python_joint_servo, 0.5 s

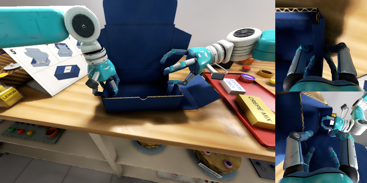R joints 44 47 -57 85 133 -50 -46, 458 -99 100, -5 92 -38, 61 33 72, 58, tips 0 -36 123, 36 0 124, 0 36 123, -36 0 124. L joints 55 32 -64 93 65 -84 25, 435 101 23, 0 -11 -99, -75 66 -8, 13, tips 0 16 118, 11 0 117, 0 -11 117, -17 0 118. Torso joints 530. Base. Head 0 41. Camera 159 1 272, 75 0 -66, 0 -100 0
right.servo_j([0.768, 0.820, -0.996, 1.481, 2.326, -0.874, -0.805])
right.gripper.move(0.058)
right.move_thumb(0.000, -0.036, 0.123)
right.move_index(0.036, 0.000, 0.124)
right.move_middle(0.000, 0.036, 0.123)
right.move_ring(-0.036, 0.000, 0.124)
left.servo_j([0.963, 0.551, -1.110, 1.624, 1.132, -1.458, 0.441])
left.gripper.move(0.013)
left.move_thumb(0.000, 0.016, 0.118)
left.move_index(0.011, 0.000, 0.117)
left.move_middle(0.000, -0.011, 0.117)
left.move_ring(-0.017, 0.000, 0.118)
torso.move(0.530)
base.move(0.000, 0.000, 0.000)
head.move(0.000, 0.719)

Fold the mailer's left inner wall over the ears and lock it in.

right.servo_j([0.761, 0.808, -0.996, 1.460, 2.332, -0.886, -0.815])
right.gripper.move(0.061)
right.move_thumb(0.000, -0.038, 0.123)
right.move_index(0.036, 0.000, 0.123)
right.move_ring(-0.045, 0.000, 0.124)
left.servo_j([0.824, 0.662, -0.979, 1.710, 1.228, -1.252, 0.299])
left.gripper.move(0.028)
left.move_thumb(0.000, 0.023, 0.121)
left.move_index(0.018, 0.000, 0.120)
left.move_middle(0.000, -0.018, 0.121)
left.move_ring(-0.022, 0.000, 0.120)
